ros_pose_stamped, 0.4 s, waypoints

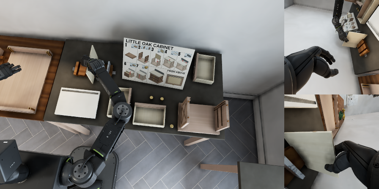R 697 -46 1034, 65 1 -76, -1 100 0, 25, tips 12 20 105, 20 58 106, 5 58 105, -9 34 56, -18 33 50. L 522 269 1186, 71 0 -71, -36 87 -35, 21, tips 13 -22 105, 20 -56 105, 6 -56 105, -8 -34 55, -18 -33 50. Base. Camera 147 -434 2087, 33 3 -94, 12 -99 1
right_pose: {position: {x: 0.6967, y: -0.0462, z: 1.0341}, orientation: {x: -0.006, y: 0.937, z: 0.002, w: 0.349}}
right_gripper: {position: 0.0250}
right_thumb: {thumb_x: 0.0124, thumb_y: 0.0204, thumb_z: 0.1046}
right_index: {index_x: 0.0202, index_y: 0.0582, index_z: 0.1058}
right_middle: {middle_x: 0.0049, middle_y: 0.0577, middle_z: 0.1050}
right_ring: {ring_x: -0.0087, ring_y: 0.0342, ring_z: 0.0562}
right_little: {little_x: -0.0180, little_y: 0.0330, little_z: 0.0503}
left_pose: {position: {x: 0.5216, y: 0.2694, z: 1.1863}, orientation: {x: -0.239, y: 0.893, z: -0.097, w: 0.369}}
left_gripper: {position: 0.0208}
left_thumb: {thumb_x: 0.0128, thumb_y: -0.0224, thumb_z: 0.1047}
left_index: {index_x: 0.0196, index_y: -0.0558, index_z: 0.1052}
left_middle: {middle_x: 0.0056, middle_y: -0.0559, middle_z: 0.1048}
left_ring: {ring_x: -0.0085, ring_y: -0.0339, ring_z: 0.0554}
left_little: {little_x: -0.0177, little_y: -0.0330, little_z: 0.0498}
base: {forward: 0.0000, left: 0.0000, turn_left: 0.000}

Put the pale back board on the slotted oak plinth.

right_pose: {position: {x: 0.6975, y: -0.0461, z: 1.0311}, orientation: {x: -0.006, y: 0.937, z: 0.002, w: 0.350}}
right_gripper: {position: 0.0116}
right_thumb: {thumb_x: 0.0134, thumb_y: 0.0299, thumb_z: 0.1046}
right_index: {index_x: 0.0172, index_y: 0.0497, index_z: 0.1058}
right_middle: {middle_x: 0.0029, middle_y: 0.0482, middle_z: 0.1050}
right_ring: {ring_x: -0.0087, ring_y: 0.0343, ring_z: 0.0560}
right_little: {little_x: -0.0178, little_y: 0.0330, little_z: 0.0503}
left_pose: {position: {x: 0.5214, y: 0.2688, z: 1.1865}, orientation: {x: -0.240, y: 0.893, z: -0.092, w: 0.369}}
left_gripper: {position: 0.0219}
left_thumb: {thumb_x: 0.0120, thumb_y: -0.0235, thumb_z: 0.1049}
left_index: {index_x: 0.0196, index_y: -0.0557, index_z: 0.1051}
left_ring: {ring_x: -0.0086, ring_y: -0.0339, ring_z: 0.0551}
left_little: {little_x: -0.0185, little_y: -0.0337, little_z: 0.0486}
base: {forward: 0.0006, left: -0.0006, turn_left: -0.001}
